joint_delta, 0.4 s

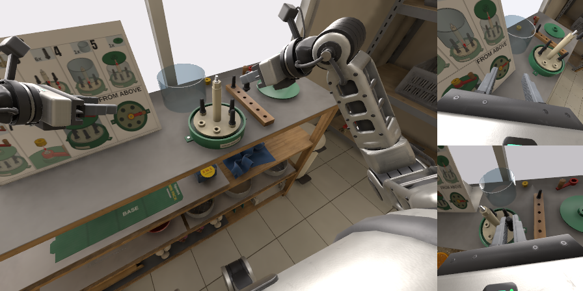R joints 20 42 3 127 -128 82 8, 487 -268 172, 75 28 -60, 36 -93 0, 13. L joints 71 50 -71 108 -106 43 8, 532 83 156, 52 -63 -57, -77 -64 0, 52. Torso joints 325. Base. Head -23 49. Camera 112 -30 415, 60 -25 -76, -39 -92 0

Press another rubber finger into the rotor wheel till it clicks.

R437455417618397502571488 L500500500500499500501500 B500500500
